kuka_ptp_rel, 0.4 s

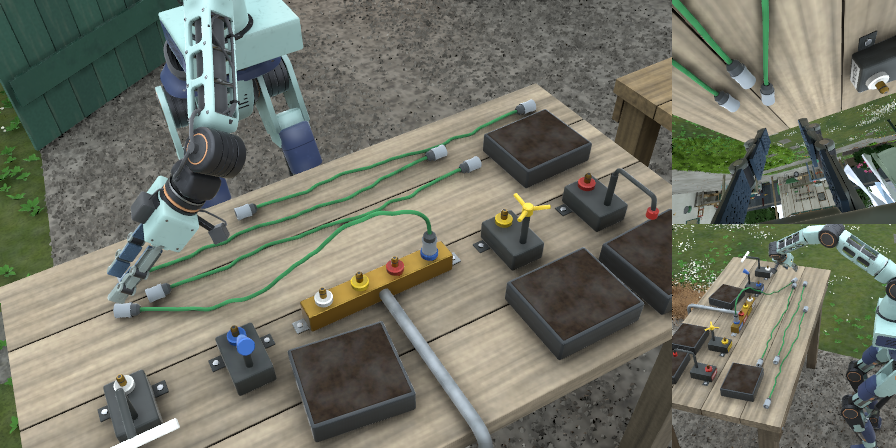R joints 10 58 -12 67 -42 57 -72, 596 -377 106, -13 -69 -71, 98 -18 0, 46. Torso joints 362. Base. Camera 1409 -306 900, -66 25 -71, 43 90 -9

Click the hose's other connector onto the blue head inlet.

PTP_REL {A1 0.58, A2 3.52, A3 -0.16, A4 -3.84, A5 2.07, A6 3.46, A7 2.46}
GRIP(42.8)
